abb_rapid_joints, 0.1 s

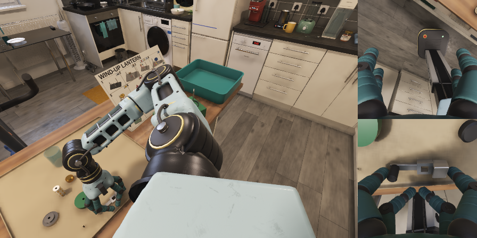R joints 57 75 -86 119 -94 73 -12, 310 -264 31, -24 18 -95, -59 -80 0, 86, tips 19 -50 131, 19 52 131, -19 10 131, -19 -10 131. L joints 125 68 -94 129 -61 104 -26, 329 227 344, 0 0 -100, 0 -100 0, 112, tips 19 66 131, 19 -66 131, -19 -66 131, -19 66 131. Torso joints 799. Base. Head -83 44. Camera 63 -82 623, 9 -71 -69, -99 -12 0
T_ROB_R: MoveAbsJ [56.6,75.3,-85.7,119.3,-93.7,72.9,-11.8], vmax, fine, tool0;
T_ROB_R: g_MoveTo 85.6;
T_ROB_R: Set_thumb [18.6,-49.7,131.0];
T_ROB_R: Set_index [18.6,52.1,131.1];
T_ROB_R: Set_middle [-18.6,9.6,131.4];
T_ROB_R: Set_ring [-18.6,-10.2,130.9];
T_ROB_L: MoveAbsJ [125.2,68.0,-93.7,129.0,-61.1,103.7,-25.8], vmax, fine, tool0;
T_ROB_L: g_MoveTo 111.7;
T_ROB_L: Set_thumb [18.6,66.1,131.0];
T_ROB_L: Set_index [18.6,-66.1,131.0];
T_ROB_L: Set_middle [-18.6,-66.1,131.0];
T_ROB_L: Set_ring [-18.6,66.1,131.0];
Set_torso [798.5];
Set_base [0.0,0.0,0.0];
Set_head [-83.1,43.9];

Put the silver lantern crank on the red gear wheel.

T_ROB_R: Set_thumb [18.6,-50.3,131.1];
T_ROB_R: Set_index [18.6,52.0,131.2];
T_ROB_R: Set_middle [-18.6,3.6,131.4];
T_ROB_R: Set_ring [-18.6,-5.2,130.9];
Set_head [-82.9,43.9];
